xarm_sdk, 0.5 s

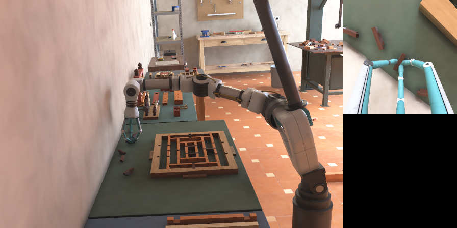R 832 -416 19, 13 -10 -99, -16 98 -12, 6, tips 0 -13 198, 5 6 196, -3 6 196. Base. Camera 549 1380 710, 3 -96 -29, -100 -1 -6
arm.set_servo_cartesian([831.9, -415.7, 18.7, -173.0, 6.1, -170.0])
arm.set_gripper_position(29)
arm.move_thumb(0.0, -13.0, 198.2)
arm.move_index(5.0, 6.2, 196.5)
arm.move_middle(-3.4, 6.3, 196.4)
base.move(0.0, 0.0, 0.0)

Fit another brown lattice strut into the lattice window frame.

arm.set_servo_cartesian([830.5, -415.1, 38.1, -173.0, 6.1, -170.0])
arm.set_gripper_position(88)
arm.move_thumb(0.0, 9.8, 189.3)
arm.move_index(-14.9, -8.6, 185.5)
arm.move_middle(17.0, -9.6, 185.5)
